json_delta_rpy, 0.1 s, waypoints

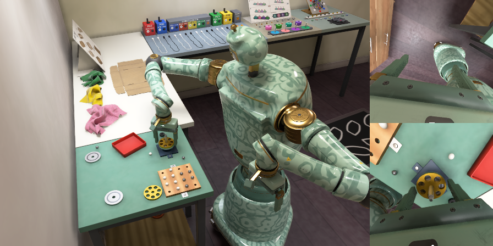R 421 -200 50, 0 0 -100, 72 -69 0, 79. L 313 320 136, -9 0 -100, 0 -100 0, 110. Base. Camera 843 780 924, -38 -71 -59, -87 50 -4

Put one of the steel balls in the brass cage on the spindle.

{"right": {"position": {"x": -1.9, "y": 3.9, "z": 13.5}}, "left": {"position": {"x": -0.7, "y": 0.0, "z": -0.3}, "rotation": {"roll": -0.2, "pitch": -0.9, "yaw": 0.0}}}
